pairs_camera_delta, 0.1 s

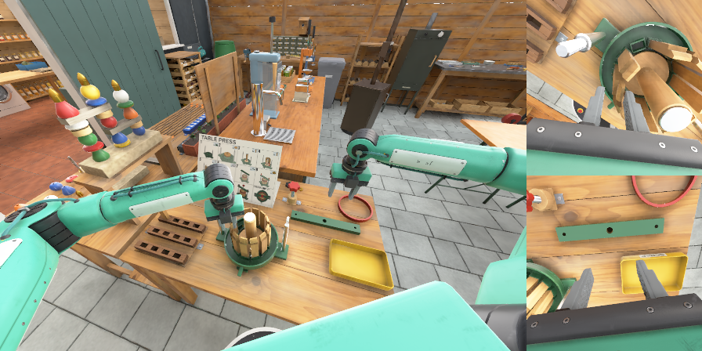R 278 68 630, 0 74 67, 98 12 -13, 60. L -117 168 595, -1 74 67, 97 -15 18, 27. Base. Camera 694, 0 -74 -67

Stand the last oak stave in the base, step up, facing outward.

R: position x=+0 y=+0 z=+0 | L: position x=-33 y=-15 z=-8 rotation rx=-0.1 ry=-0.4 rz=-0.3 | base forward=+0 left=+0 turn_left=+0.0
